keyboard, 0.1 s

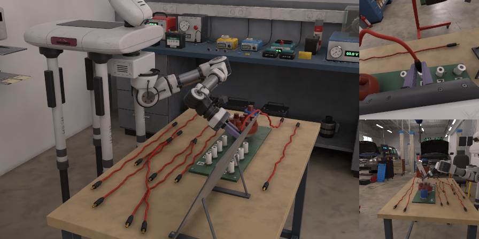R 229 628 1495, 77 57 -28, -34 0 -94, 14. Base. Camera 1566, 0 35 94, 100 0 0

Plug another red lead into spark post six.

> d1 e1 l1 x14
